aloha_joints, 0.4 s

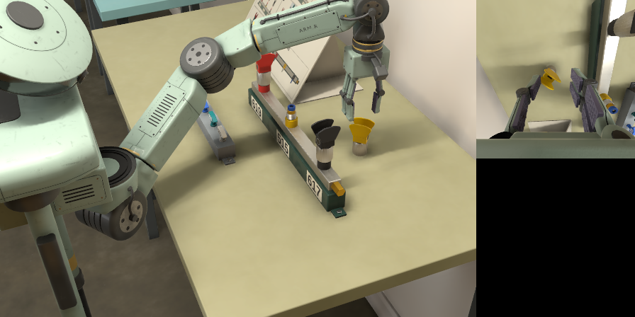R joints -35 121 88 57 -116 -108 -109, 813 26 149, 0 0 -100, -99 12 0, 53. Torso joints 615. Base. Camera 170 -997 921, 25 75 -61, 94 -35 -5
[-0.616, 2.116, 1.533, 0.994, -2.028, -1.885, -1.910, 0.45, 0.615, 0.000, 0.000, 0.000]

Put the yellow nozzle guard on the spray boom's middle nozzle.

[-0.614, 2.135, 1.634, 0.965, -2.083, -1.832, -2.546, 0.45, 0.614, 0.000, 0.000, 0.000]
